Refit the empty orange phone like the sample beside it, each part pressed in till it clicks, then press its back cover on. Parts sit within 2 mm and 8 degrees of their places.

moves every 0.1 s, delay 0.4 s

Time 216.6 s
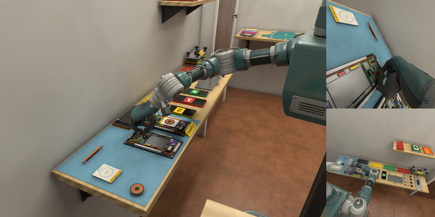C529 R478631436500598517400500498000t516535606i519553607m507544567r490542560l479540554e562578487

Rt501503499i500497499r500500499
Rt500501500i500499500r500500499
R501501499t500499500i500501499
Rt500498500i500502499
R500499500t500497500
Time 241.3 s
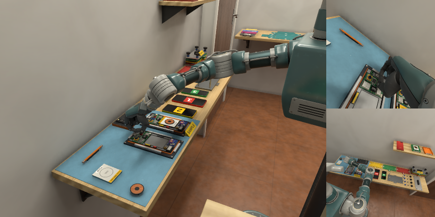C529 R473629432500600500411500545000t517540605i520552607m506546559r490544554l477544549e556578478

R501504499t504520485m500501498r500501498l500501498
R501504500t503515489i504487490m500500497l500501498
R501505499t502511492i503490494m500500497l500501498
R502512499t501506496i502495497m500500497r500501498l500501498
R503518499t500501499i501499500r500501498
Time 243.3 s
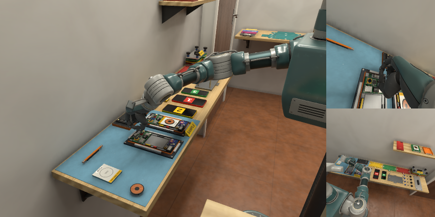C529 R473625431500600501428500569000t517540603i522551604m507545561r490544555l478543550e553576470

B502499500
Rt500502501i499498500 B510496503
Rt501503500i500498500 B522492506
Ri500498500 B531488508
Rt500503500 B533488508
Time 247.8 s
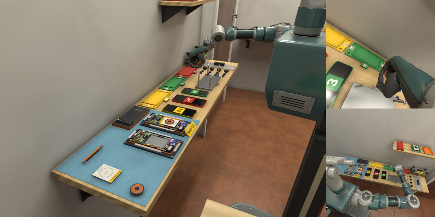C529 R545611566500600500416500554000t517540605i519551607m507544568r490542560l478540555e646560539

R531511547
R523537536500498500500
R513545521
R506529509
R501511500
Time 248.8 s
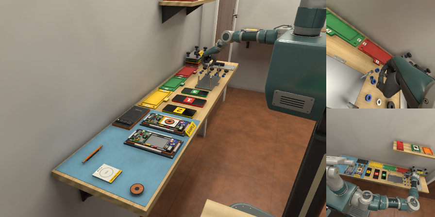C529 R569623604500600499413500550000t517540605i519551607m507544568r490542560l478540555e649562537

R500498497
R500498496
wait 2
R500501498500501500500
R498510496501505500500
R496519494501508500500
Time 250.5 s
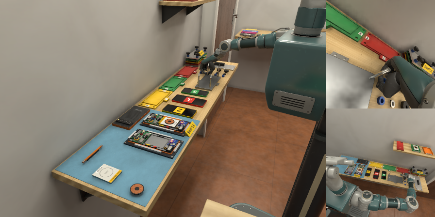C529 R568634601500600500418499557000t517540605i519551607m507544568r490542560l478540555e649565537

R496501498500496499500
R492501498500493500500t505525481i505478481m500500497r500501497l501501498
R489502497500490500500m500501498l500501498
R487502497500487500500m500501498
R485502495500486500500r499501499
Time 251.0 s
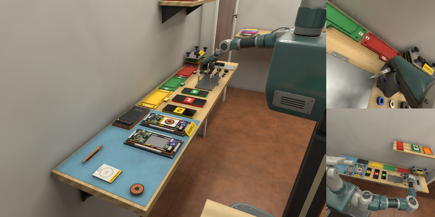C529 R567634602500600500417500556000t517541606i520550607m507544566r490541559l478541553e648564538

R484501495500486500500
R484501495500486500500
R486501495500488500500
R490501495500491500500
R495499496500494500500
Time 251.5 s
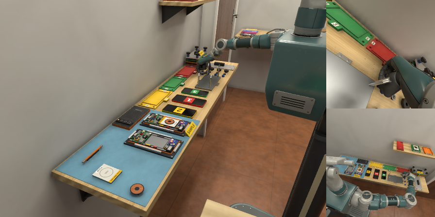C529 R561634601500600501408499539000t517541606i520550607m507545563r490543556l478542551e643566539

R499497498
R500492498t505524482i505479482
R500486498t504522484i504480484
R501475498t504521485i504481485
R501468498t504520486i504482486m500499501r500500501l501499500
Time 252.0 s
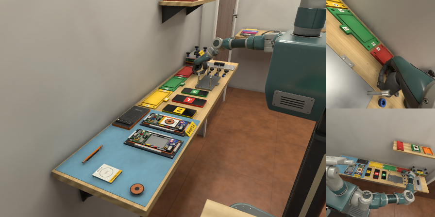C529 R556634600500600501403500523000t517541606i520550607m507545563r490543556l478542551e636569540

R500476499501496500500t504519487i504483487l501499501
R499490499501491500500m500499502
R499499499501485500500t503516489i503486489m500501498r500501498l500501499
R500500498502481500500t503512491i503489492m500500497l500501498
R500499498502483500500t502509493i502492494m500500497
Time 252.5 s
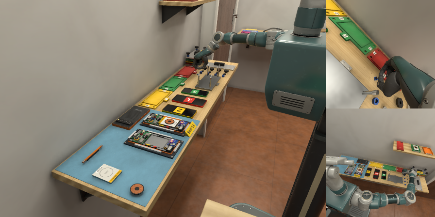C529 R556624600500600501403499523000t517542606i519551608m507545564r490543557l478542551e638566540

R501499498502487500500t502507494i502494495m500501497r500501498l500501498
R501499498501493500500t501503497i501498498m500501497r500501498
R501499498t500500499i500501500m500501499
Rt500499499m500499504r500499502l501499502
Rm499499506r500498504l501498504
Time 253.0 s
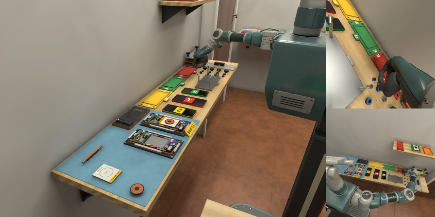C529 R556623600499600503400500496000t517541606i519551607m507544561r490543555l478542550e633567541

R500500499501499500500m499499505r500499502l501499502
R499502499504494500500t500498500i499503500m500499505r500499502l500499501
R499505499506489501500t500492502i499509501m500500506r500498506l501497503e492501501
R499510500508486502500t500489501i499512501m500500506r500499505l500498504
R499515501508486502500i498510501m500500506r500499504l500499504
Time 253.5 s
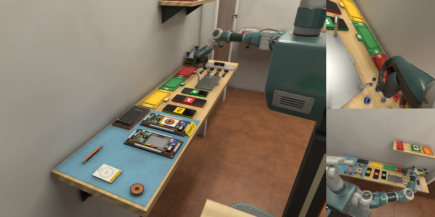C529 R556623600499600504400500492000t517540605i520552607m506544564r490542557l478542552e631567541

R500522500506489501500t500496500r500500502l500500503
R499524499504493501500i499501499r500500502
R500520498502496500500t500501500i500499499m500500501r500500502l501500502
R501512498501499500500r500500502
R500505498i500499500r500500502l500500502
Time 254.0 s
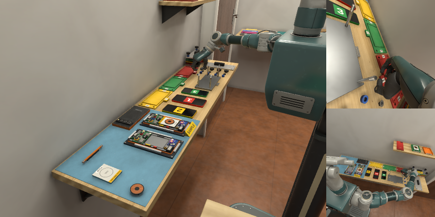C529 R555629602496599514404500472010t517529606i518564608m506544573r490541562l478539556e629569541

R501502498
Rt501503499i500498500
Rt501508497i501493498m500500497r500500497l501501498
Rt502511496i502491496
R502498499t501507498i501493498m500500497l501501497
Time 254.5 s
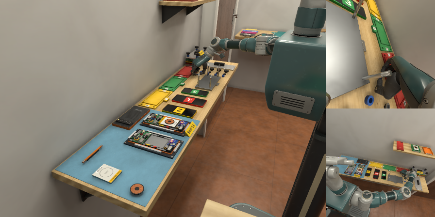C529 R555636602494598517405500468009t517530606i518564607m506544574r490541565l479539559e626573540

R502495498t500503500i500497500m500500497r500500497l500500498
R501495498t500501500i500498500m500500497l500500498
Rt500499500i500500501m500500497r500500497l500500498
Rt500501500i500498500m500500497r500500497l500501498
Rr500501498l500501498
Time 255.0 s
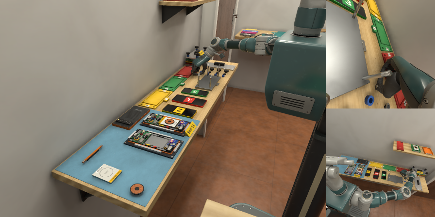C529 R555636602494598517405500468001t518536604i519560605m506544571r490541563l479540557e626573540

R500498498
R500497498
R500494498l500500501
R500488497m500500501r499500501
R499475492500502500500
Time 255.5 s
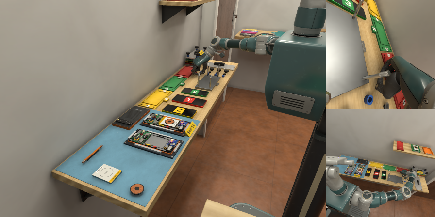C529 R555635602494598517405500468001t518535605i518559607m507544566r490541559l478541553e626572540

R498464486500505500500t500502499
R497458483501507500500e523480501
R495459480500508500500
R490470467500513499500
R486482453500519499500
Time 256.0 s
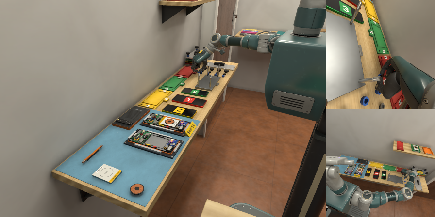C529 R554628600495598517405500469001t518535606i518559607m507544567r490541559l478541554e629570541

R484490443500523500500
R484492441499524501500t500503499i500497499m500500499
R483494439499524500500t500504499m500501498r500501499l501500499
R482494439499525500500t500504498i501496498r500501498l501500498
R481498438499526500500t500505498i501495498m500501498l500501498
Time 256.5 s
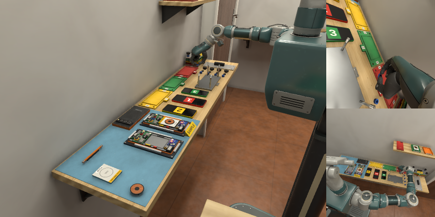C529 R549613584500598518400501493001t518536606i518559607m507544567r490541560l478541554e643562539

R481506437500527500500t500506497m500500498r500501498l500501498
R481514436500527500500m500500498r500501498e459510507
R481518435500527500500t501506497i501494497
R481518436500527500500
R481519435500528500500
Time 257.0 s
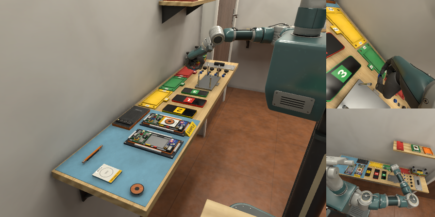C529 R540611553507598516407501536001t518536606i518559607m507545565r490542558l478542552e644561539

R483516441500525500500
R487513453500520499500e444519486
R492508470500513499500e464511489
R497504485500506500500e483504494
Ri501495498
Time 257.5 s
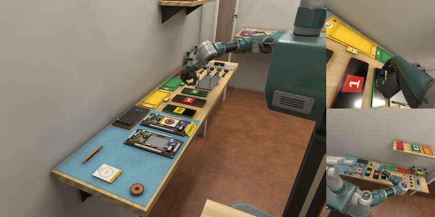C529 R530620520513599511434500575001t518536606i518559608m507545563r490543556l478542551e615570541

Rt500503499i500497499
Ri500498499m500500501r500500501l501499501
Rm500500502r500499502
Rm500500503l501499502
R500500499r500499502
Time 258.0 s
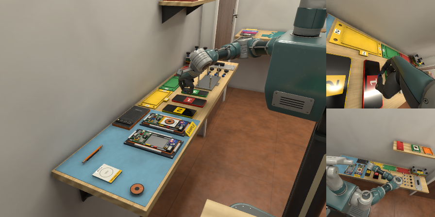C529 R528623509515598509446500584001t518536606i518559608m507545563r490543556l478542551e598575536

hold
hold
R500500499
hold
hold
B500503507
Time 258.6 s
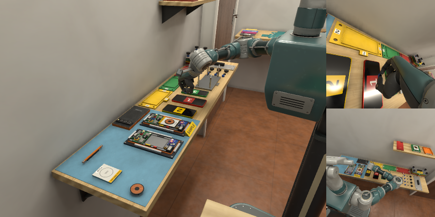C529 R527623509515598509446500584001t518536606i518559608m507545566r490542559l479541553e598575536

B502509520
B503517536
B504524550
B504529562
B505533570
B505535575
B505535575
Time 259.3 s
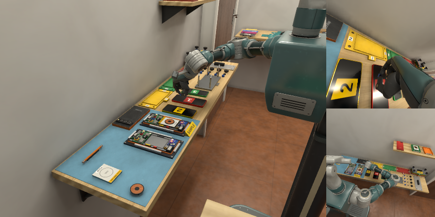C529 R518624500514599510440501580001t518536606i518559608m507545566r490541559l479541553e589575533

B504534573
B504531567
B504527558
B503521545
B502514531
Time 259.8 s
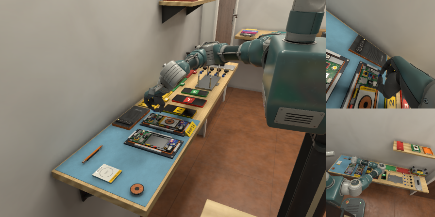C529 R488624460511598513422501562001t518536606i518559608m507545566r490541559l479541553e550575511

B501506515
hold
hold
R500504500 B500500501
R500508499500501501500
